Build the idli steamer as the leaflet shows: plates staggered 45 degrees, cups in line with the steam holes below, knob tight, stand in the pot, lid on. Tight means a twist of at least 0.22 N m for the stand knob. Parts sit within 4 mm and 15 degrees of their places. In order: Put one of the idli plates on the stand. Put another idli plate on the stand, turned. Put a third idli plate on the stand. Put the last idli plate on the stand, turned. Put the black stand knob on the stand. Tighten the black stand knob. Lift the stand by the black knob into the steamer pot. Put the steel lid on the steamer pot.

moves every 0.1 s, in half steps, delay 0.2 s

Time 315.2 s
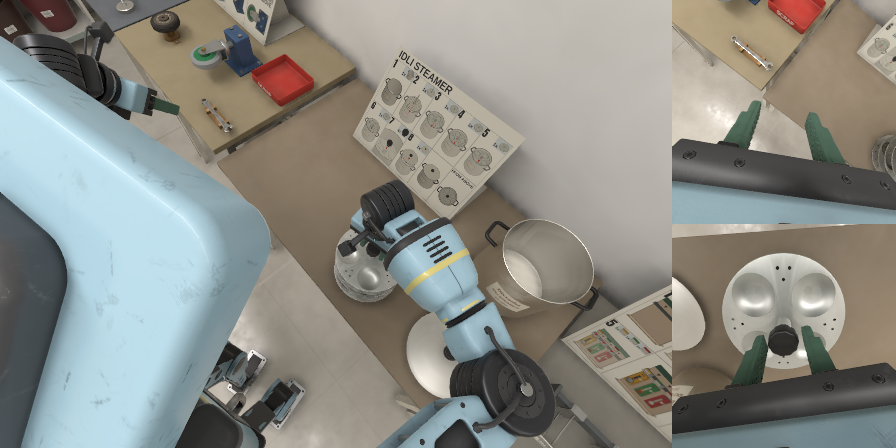C564 R530676318501600500411501546043e561617247 L418629382523582553592500460055e335613343

R500500500500432500500
R500500500500476500500
hold
R500500500500508500500
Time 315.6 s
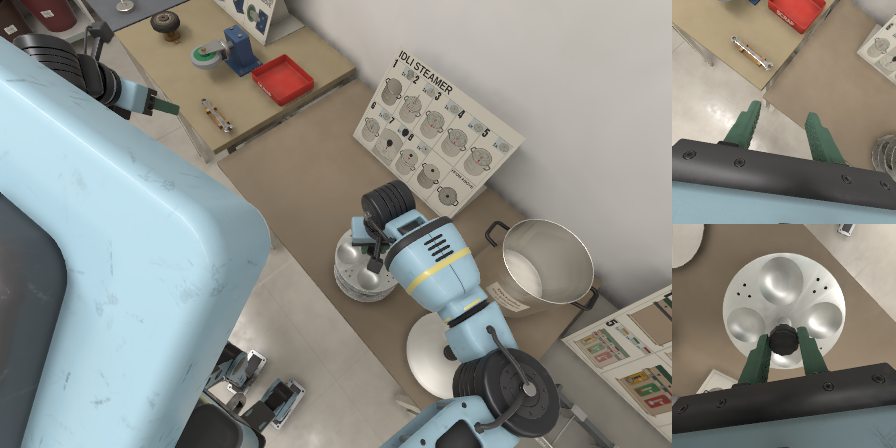C564 R530676318500600500400500496033e562616247 L418629382523582553592500460055e335613343

R500500500500548500500
R500502500501592498500
R500502500503612499500
R500504500503616499500
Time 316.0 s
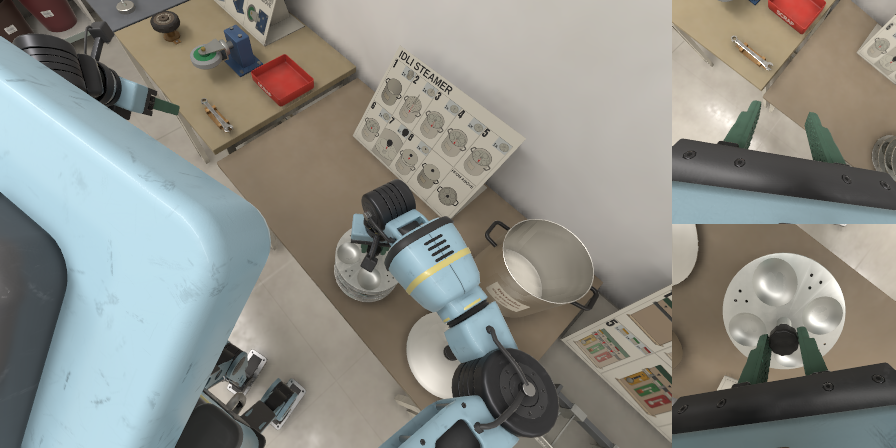C564 R530676317500600500405500531033e562617247 L418629382523582553592500460055e335613343

R500504500503616499500e500506500
R500504500503614499500
R500504500503614499500
R500504500503616499500
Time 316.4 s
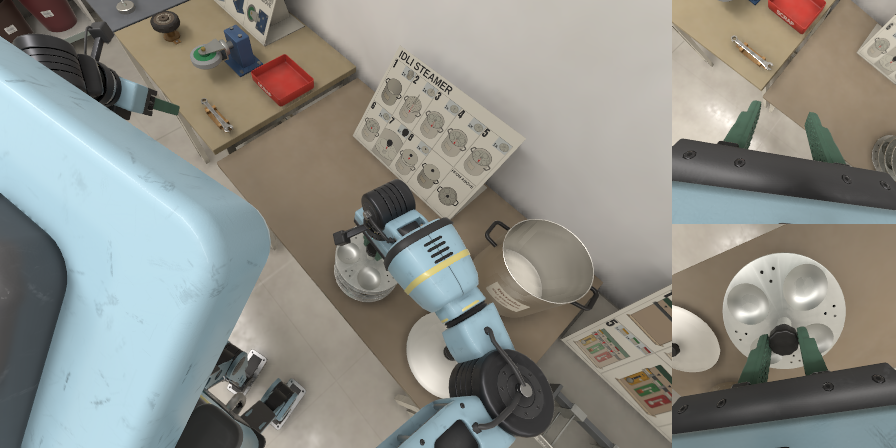C564 R530676317501600500462501593033e561619247 L418629382523582553592500460055e335614343

R499504502503616499500
R499504502503614499500
R499504502504614497500
R499504502504616497500
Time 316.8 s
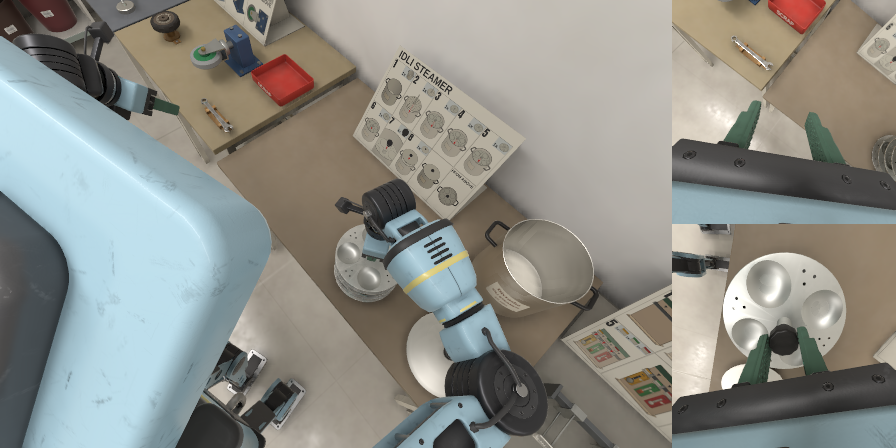C564 R530676317500600499546501589033e561622247 L418629382523582553592500460055e335614343

R499504502504616497500
R499504502504614497500
R499504502504614495500
R499504502504616495500
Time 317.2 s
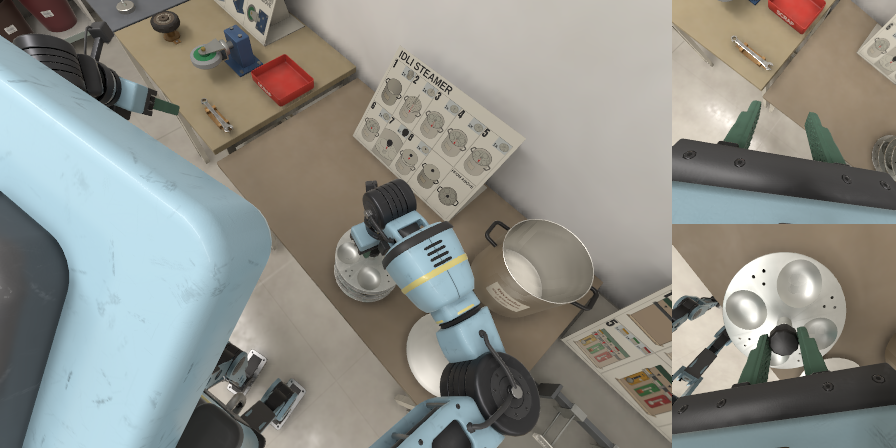C564 R530676317499600499598501522033e560625247 L418629382523582553592500460055e335614343

R499504502502616496500
R499504502501614498500
R500506500501614498500
R500506500502616496500
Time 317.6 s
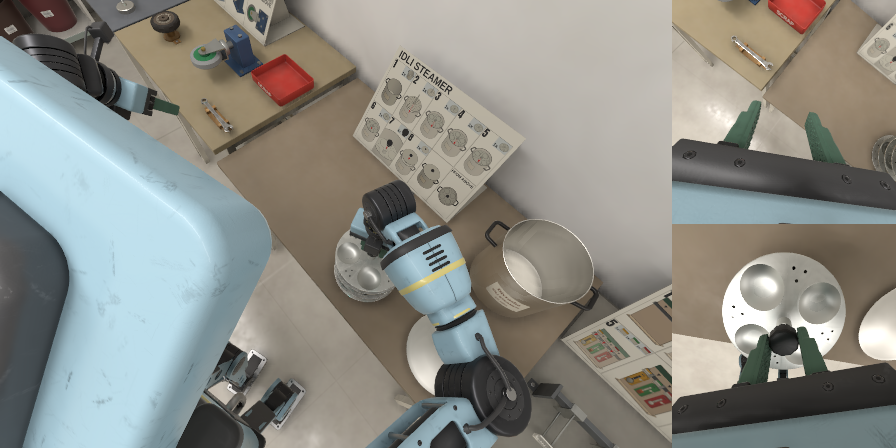C564 R530676317500600500580500440033e559628246 L418629382523582553592500460055e335614343

R500506500502616496500
R500506500501614498500
R500506500501614498500
R500506500503616499500
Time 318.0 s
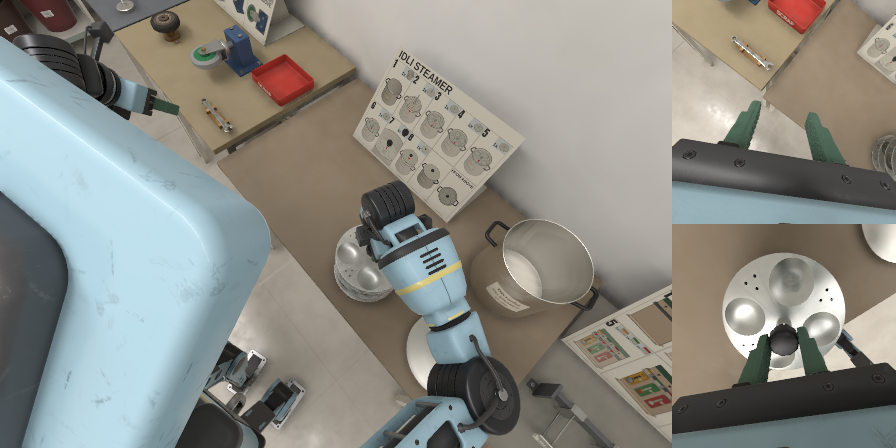C564 R530676318500600500505500400033e557632246 L418629382523582553592500460055e335614343

R498506499503616499500
R498506499503608499500
R498506499501566498500
R498506499501524498500
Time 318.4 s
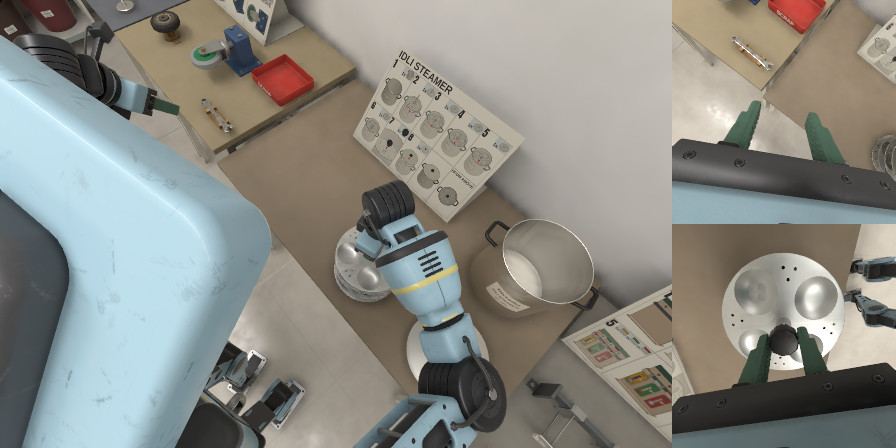C564 R530676318500600500428500430033e555637247 L418629382523582553592500460055e335614343

hold
hold
R498506499501498498511
hold
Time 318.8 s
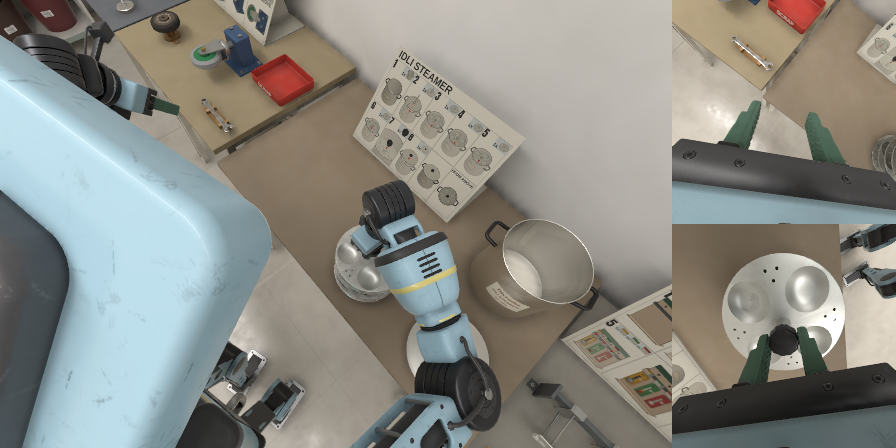C564 R530676318500600500421500439033e555637247 L418629382523582553592500460055e335614343

hold
hold
R500500500500492500500
R500498500500454500500
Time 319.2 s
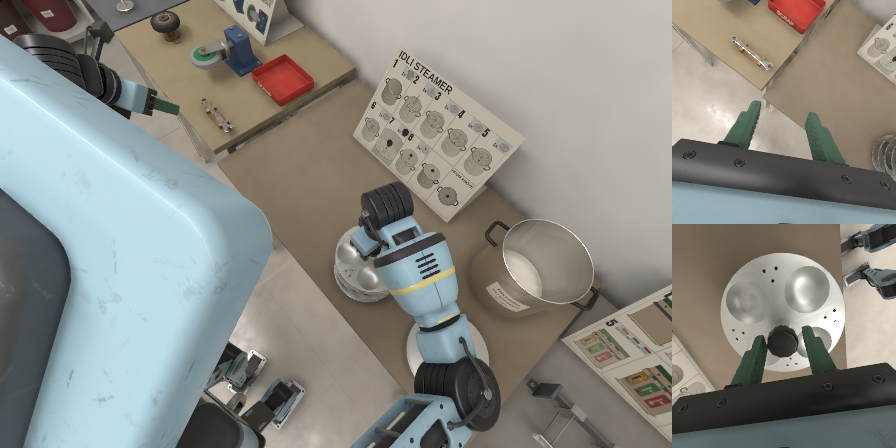C564 R530677318501600500421500438044e555638247 L418629382523582553592500460055e335614343

R502498501500412500500
R502496501499392502500
R500498500497390501500
R500498500498390499500
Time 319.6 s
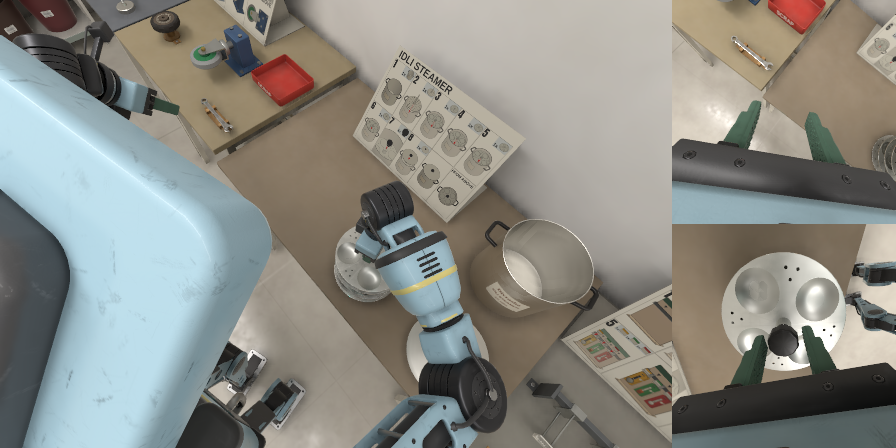C564 R530676318500600500466500406044e556635246 L418629382523582553592500460055e335614343

R500500500500390500500
R500500500499390502500
R501500498497388501500
R502500501498388499500
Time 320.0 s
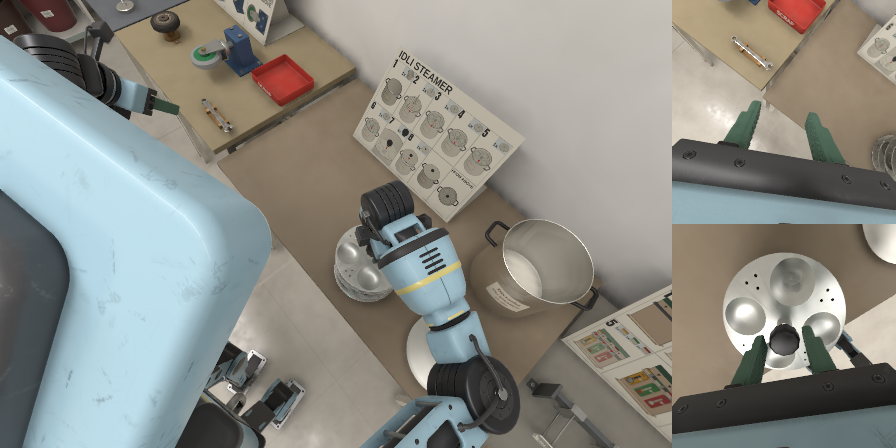C564 R530676317501600500547500411044e558630246 L418629382523582553592500460055e335614343

R500500500500390500500
R500500500499390502500
R500500500497390501500
R500500500498390499500
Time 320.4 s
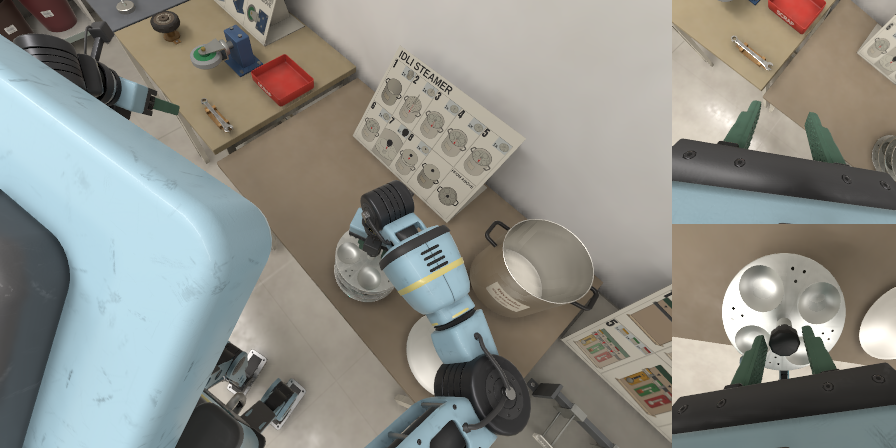C564 R530676317500600500597500476044e560627246 L418629382523582553592500460055e335614343

R500500500500390500500
R500500500497388501500
R500500500497388501500
R499500502499390502500
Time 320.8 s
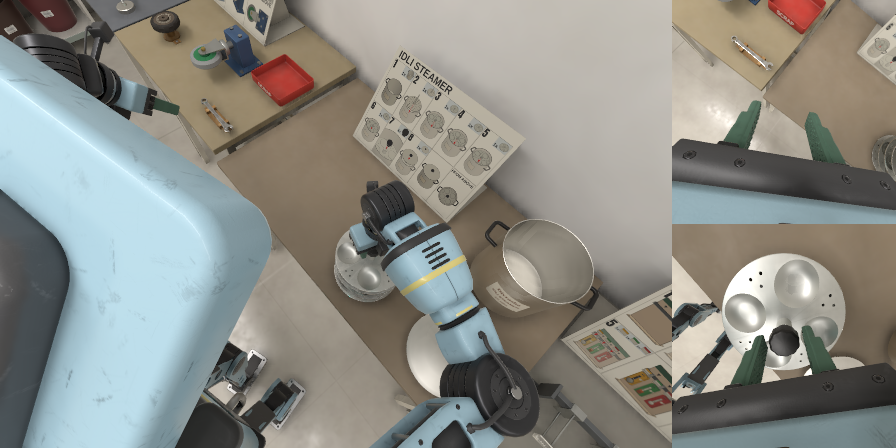C564 R530676317501600500583499556044e560624247 L418629382523582553592500460055e335614343

R500500500500390500500
R502498501498390499500
R502500501498390499500
R500500500497388501500
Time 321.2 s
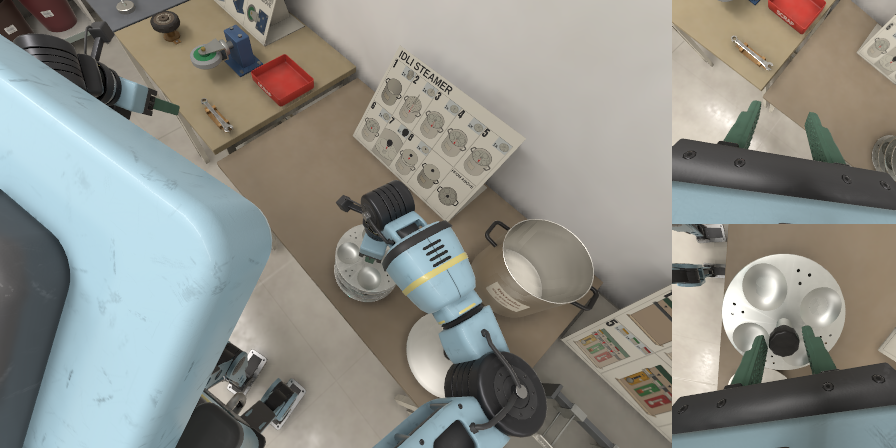C564 R530676318501600500514500599044e561621247 L418629382523582553592500460055e335614343

R501500498497388501500
R500500500498390499500
R500500500500396500480
R500500500499436502500
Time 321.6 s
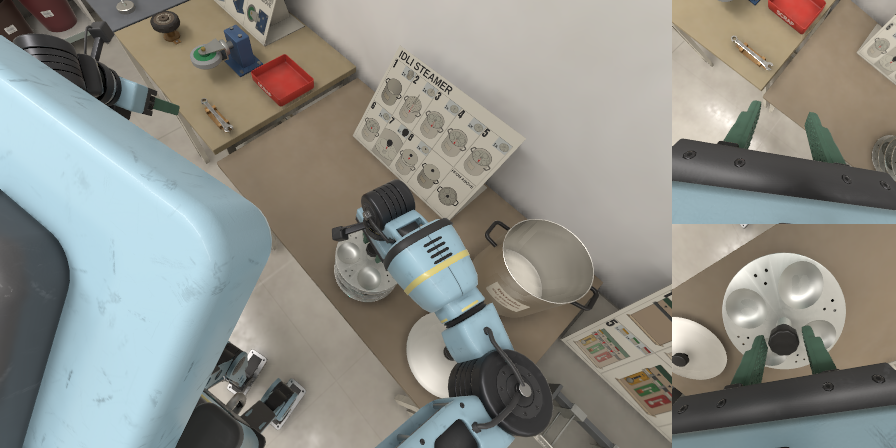C564 R530676318501600500436500577044e561619247 L418629382523582553592500460055e335614343

R500500500498478499500
R500500500
R500502500500508500490
R500504500500546500490
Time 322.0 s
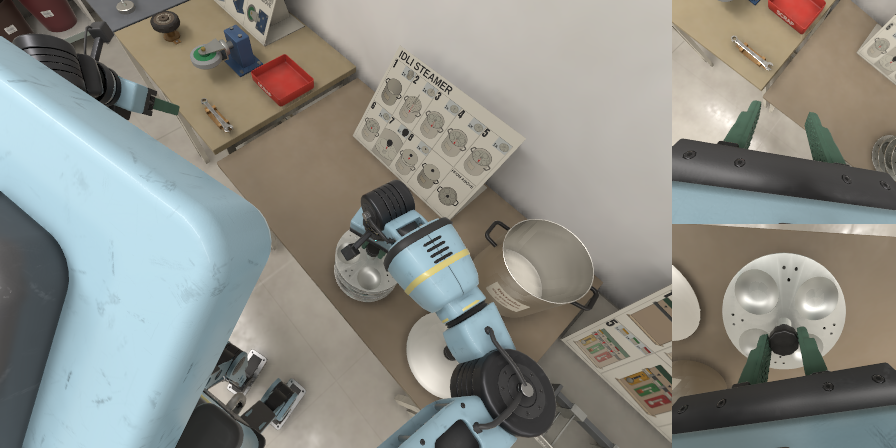C564 R530676318501600500417500555033e562618247 L418629382523582553592500460055e335614343

R500508500500588500500
R500512500500608500500
R500514500503612499500
R500514500503612499500e499512497
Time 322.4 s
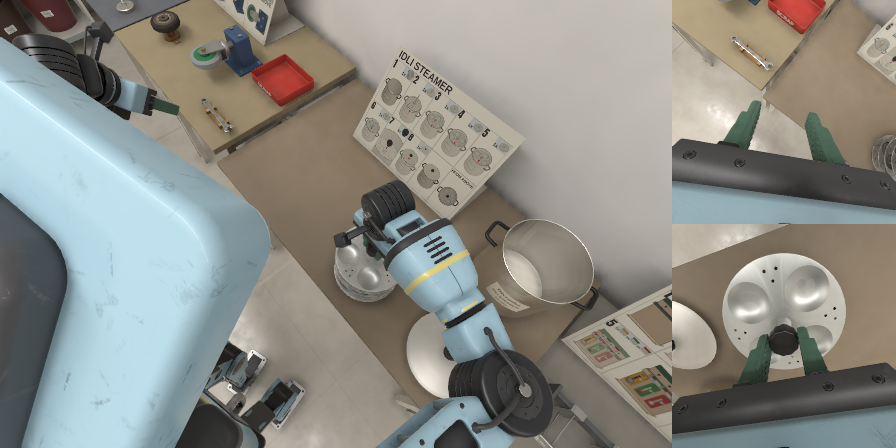C564 R530676318500600500458500591033e561619247 L418629382523582553592500460055e335613343

R500514500502612501500e499512497
R500516500502612501500
R500516500503612499500
R500516500503612499500
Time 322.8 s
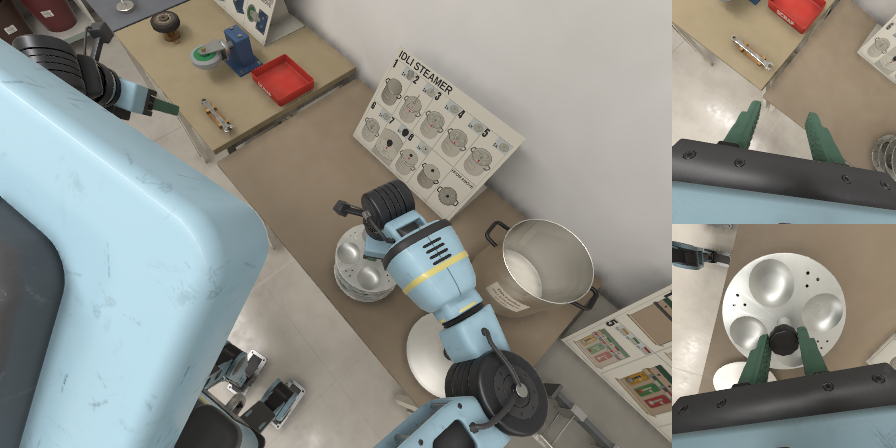C564 R530676317501600499539500592033e561621247 L418629382523582553592500460055e335614343

R500516500503612499500
R500516500503612499500
R500516500503612499500
R500516500504612497500
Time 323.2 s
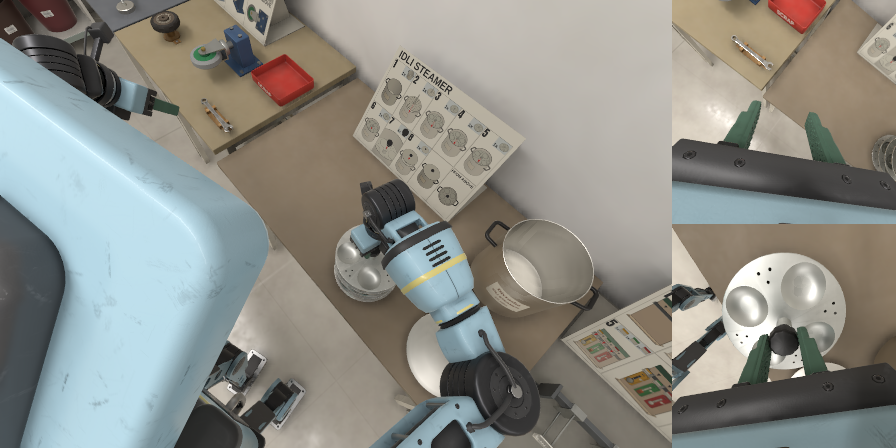C564 R530676317500600499594500533033e560624247 L418629382523582553592500460055e335614343

R500516500504612497500
R500514500501612498500
R500514500501612498500
R500514500501614498500
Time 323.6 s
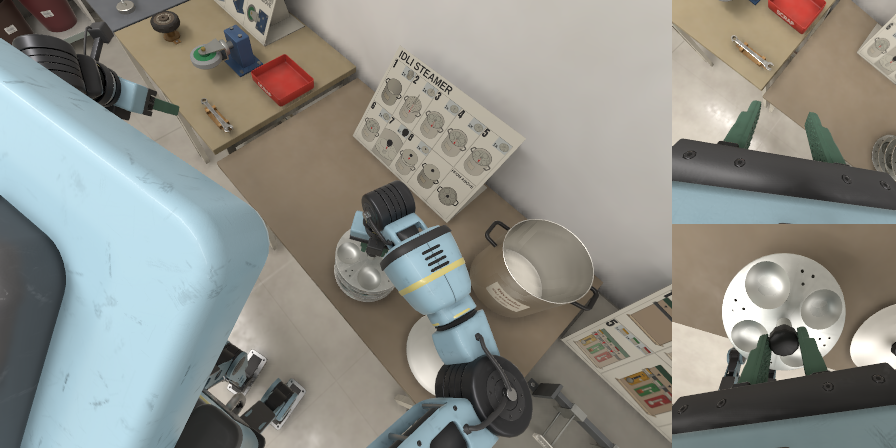C564 R530676318500600500588500453033e559628246 L418629382523582553592500460055e335614343

R498514499500608500500
R498514499500570500500
hold
hold
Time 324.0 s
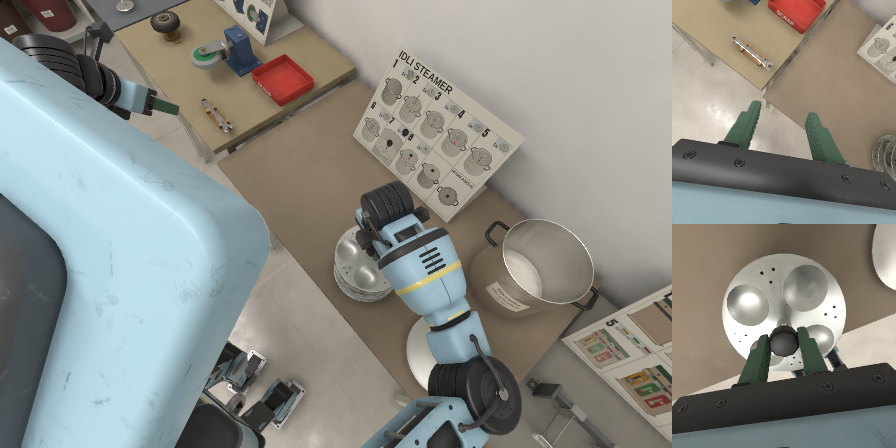C564 R530677318501600501538500408033e558631246 L418629382523582553592500460055e335614343

hold
R501512498499504502514
hold
hold
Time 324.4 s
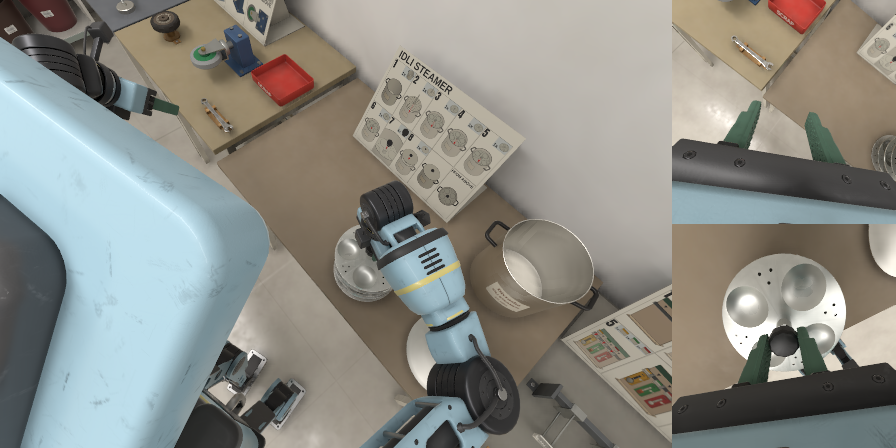C564 R529677317501600500537500407040e558631246 L418629382523582553592500460055e335614343

hold
R502496501501502494500
R504492502506500483500
R504490502510500476500
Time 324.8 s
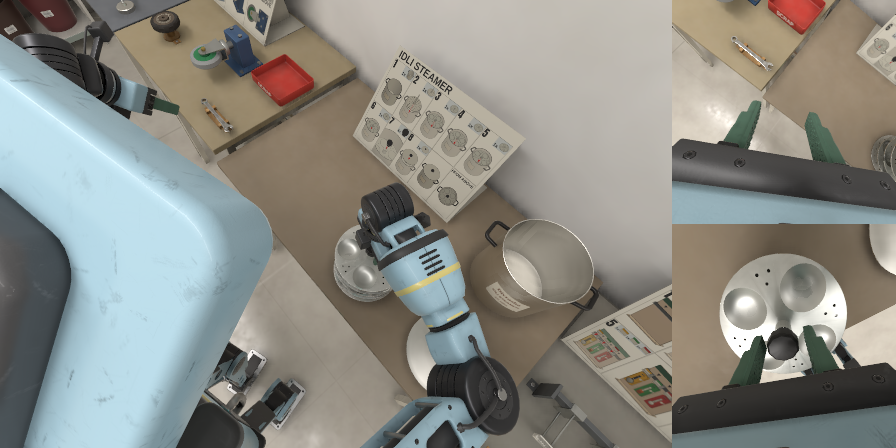C564 R530678318502600501535500406047e558632246 L418628382523582553592500460055e335613343

R504494500509500473500
R504498502509500473500
R502500501508500475500
R502502501508500475500
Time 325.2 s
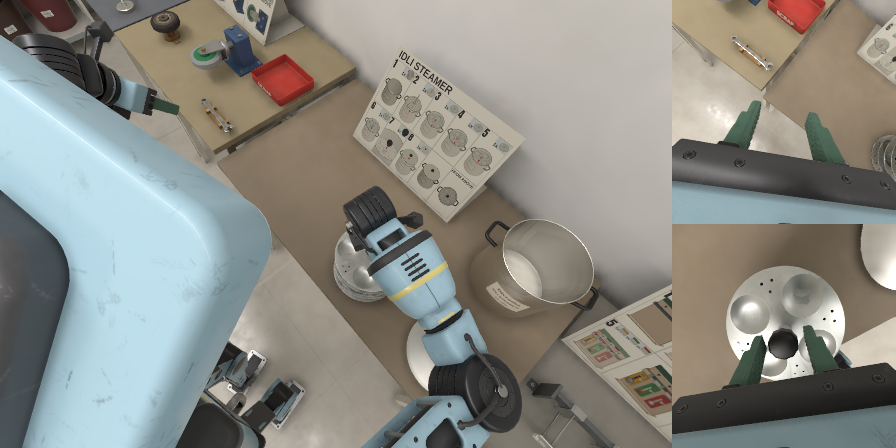C564 R531676318521597508535500406047e558630247 L418629382523582553592500460055e335613343

R502502501509500473500e497492510
R498500499509500473500e498480513
R498500499511500474500e499472515
R500500500507500481500
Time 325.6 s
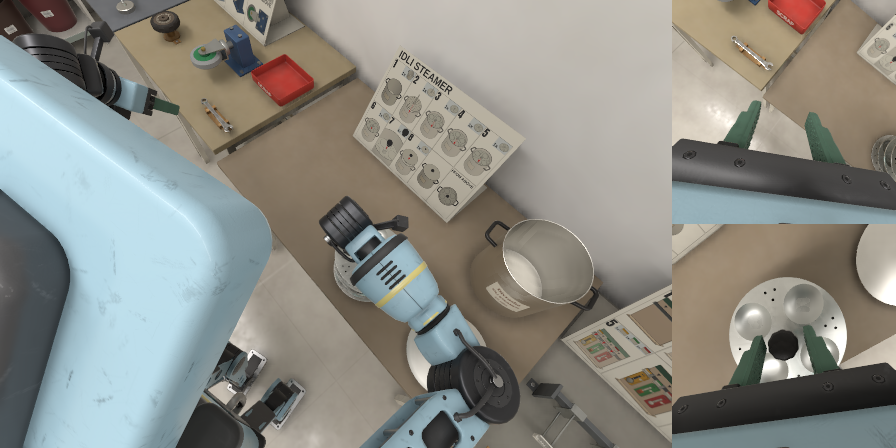C564 R531676318539591515535500406047e557628249 L418629382523582553592500460055e335613343

R500502500503500490500
hold
hold
R500500500499500502467
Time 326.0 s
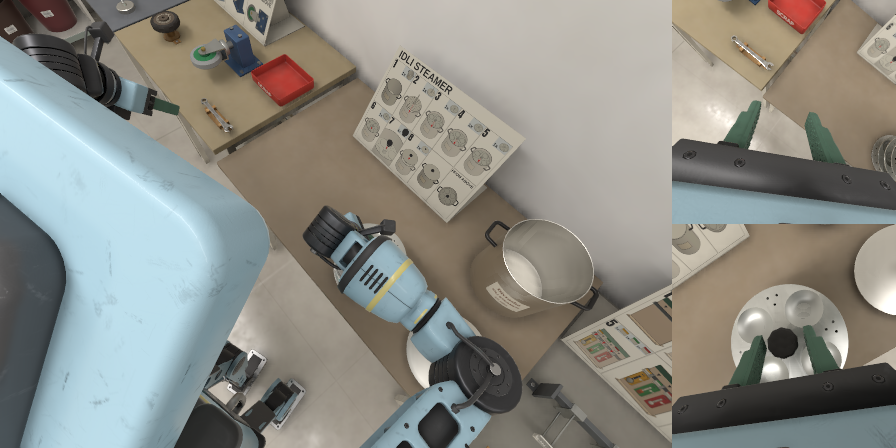C564 R531676318548586518535500406047e557626251 L418629382523582553592500460055e335613343

hold
hold
hold
hold
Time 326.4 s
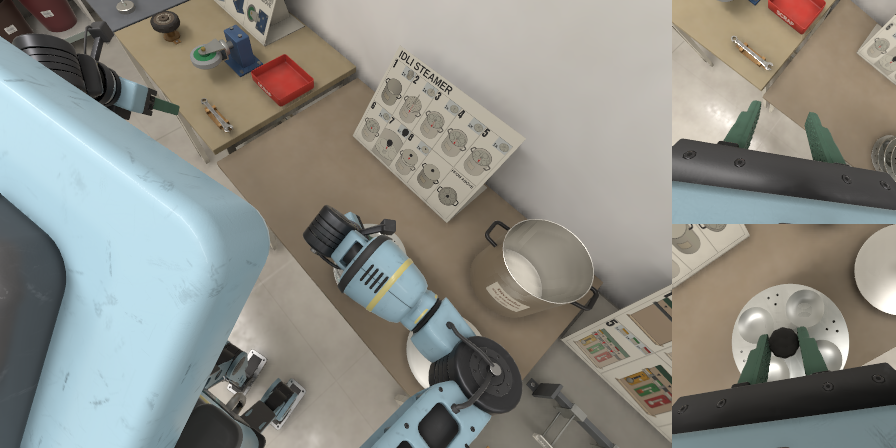C564 R531676318547586518535500406033e557626251 L418629382523582553592500460055e335613343

hold
hold
R500502500
hold
R501504498
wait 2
R505474498500498500500e510462503
R514444498e518438500
R538416501501494498500
R555408496500490500500
R568404493502490501500
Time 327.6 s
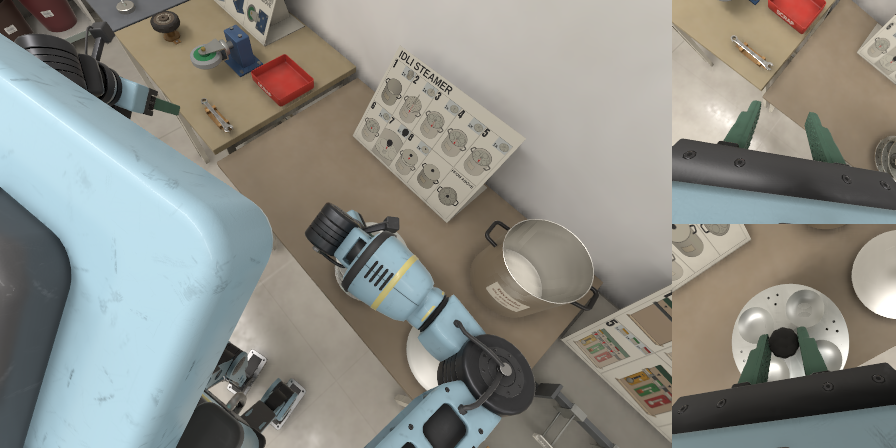C564 R533669318546587518537500407033e560617250 L418629382523582553592500460055e335613343

R572408495503488499500
R572412495501488498500
R569410496501488498500
R570410494501488498500
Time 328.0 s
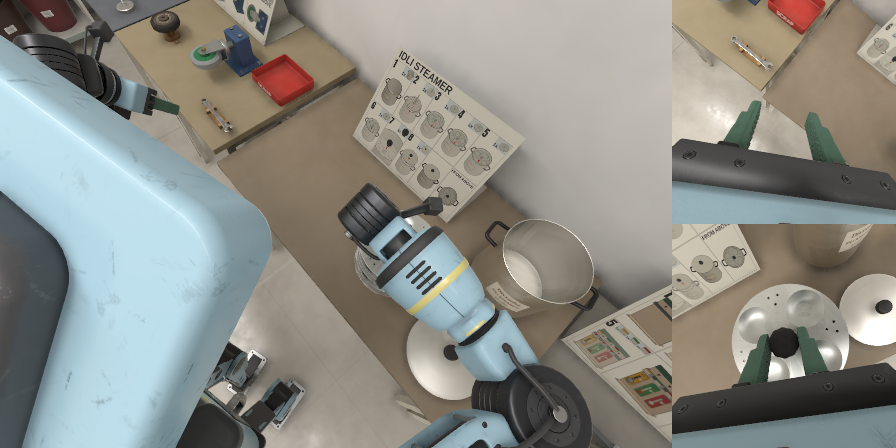C564 R548650317545587522545500411033e567606239 L418629382523582553592500460055e335613343

R574416494503488499500
R581426493502488501500e511466459
R590436493500488500500e509470460
R597454492501488498500e508484461
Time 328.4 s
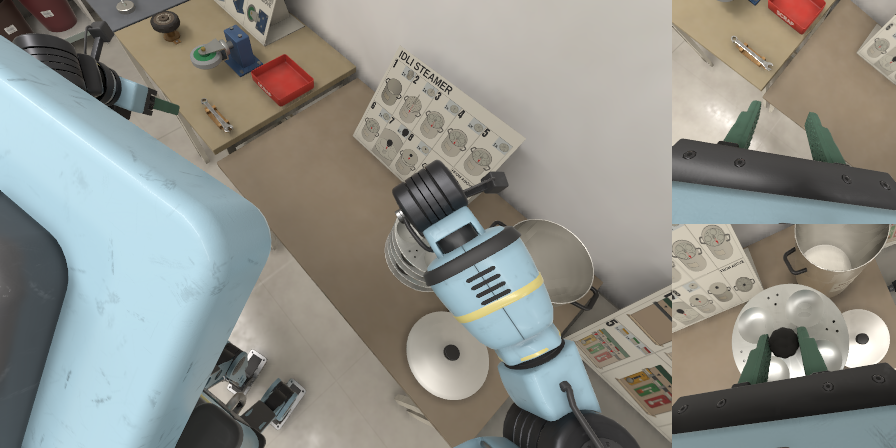C564 R564632316542587527553500415033e570598230 L418629382523582553592500460055e335613343

R602472492501486498500e508494466
R607488490501486498500e507508472
R603496490501488498500
R584500492500490500500
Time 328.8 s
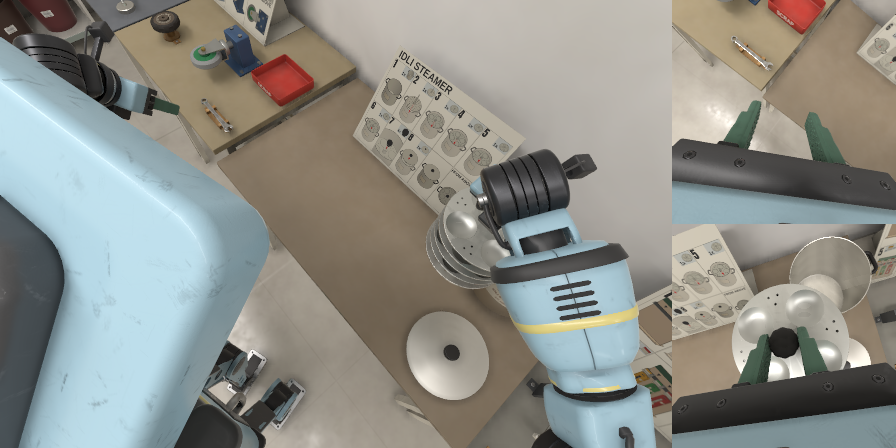C564 R586624315539587531562500421033e572597223 L418629382523582552592500460055e335614343

R558500495500494500500
R528498498501496498500
R507498499
hold
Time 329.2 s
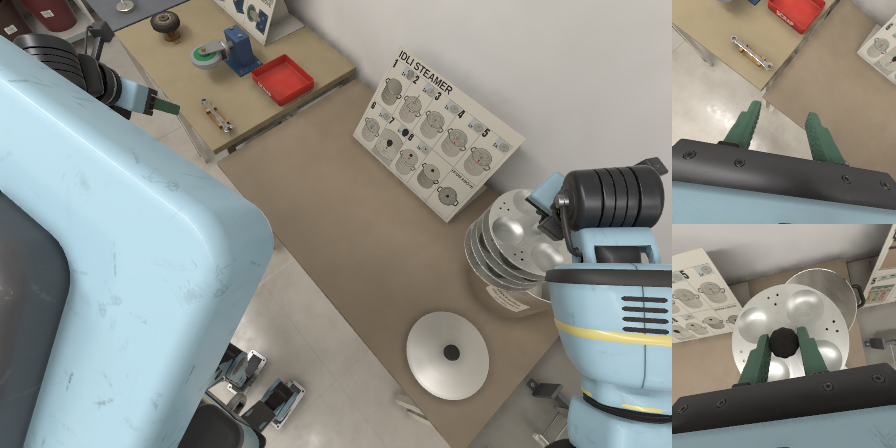C564 R603624314538586533567500425033e572598222 L418629382523582553592500460055e335613343

hold
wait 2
R496494500
R495494502
hold
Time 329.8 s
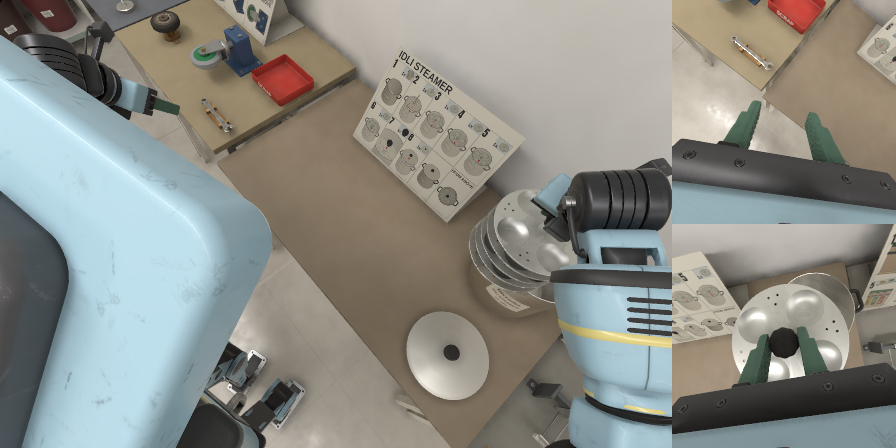C564 R603624314538586533567499426033e572598222 L418629382523582553592500460055e335613343

hold
hold
R527496495
R558496491
R585496486500502500500
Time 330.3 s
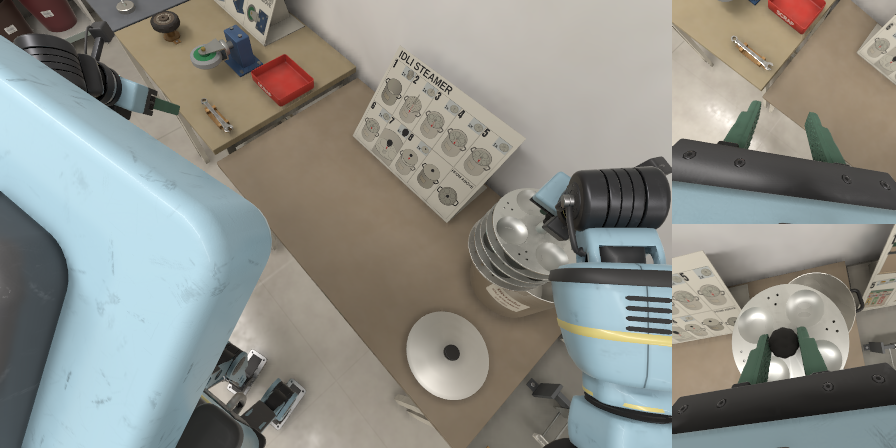C564 R603624314538586534567499426033e572598222 L418629382523582553592500460055e335613343

R592500485
R575510488
R546524493
R520542496
